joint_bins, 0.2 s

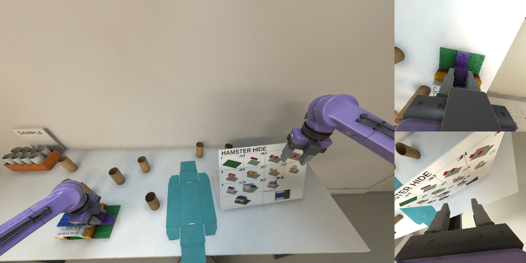R joints 127 80 68 116 -34 -126 -85, 420 -357 308, 0 0 -100, -26 -97 0, 51. L joints 117 105 40 128 -84 -91 -35, 327 404 66, 0 0 -100, -100 0 0, 30. Torso joints 794. Base. Camera 132 -3 716, 74 -2 -68, -3 -100 0

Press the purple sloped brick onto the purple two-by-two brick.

128 127 128 127 128 129 128 141 128 125 125 126 125 133 127 55 128 128 128 128
